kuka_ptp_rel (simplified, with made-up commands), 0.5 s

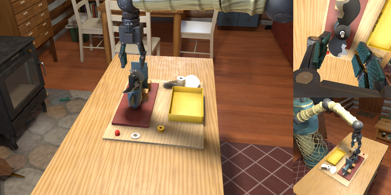R joints 119 -3 -52 56 46 -82 69, 924 -502 249, 0 0 -100, -95 31 0, 57. Torso joints 598. Camera 1006 481 720, -11 -83 -54, -99 14 -2

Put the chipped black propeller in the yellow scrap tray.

PTP_REL {A1 -0.27, A2 1.08, A3 -0.08, A4 0.17, A5 0.36, A6 0.77, A7 -1.11}
SET_torso({t1 -1.0})
